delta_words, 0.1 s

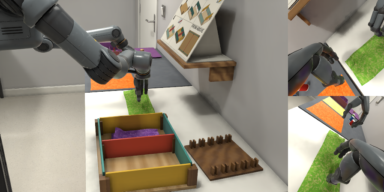R -22 534 1293, -1 100 -2, 0 2 100, 64, tips 17 6 123, 27 87 124, 6 87 125, -16 87 121. L -55 487 1519, -3 100 -1, -100 -3 -1, 50, tips 17 -13 124, 27 -80 125, 6 -80 124, -16 -80 121. Base. Camera 1416, 0 38 92, 100 0 0

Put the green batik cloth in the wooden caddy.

R left 7 down 4 away 16 tipaway 2 ccw 10 open 1t500500500i500500500m500500500r500500500 L left 7 up 4 away 6 cw 1 tipright 2t500499500i500500500m500500500r500500500 B500500500
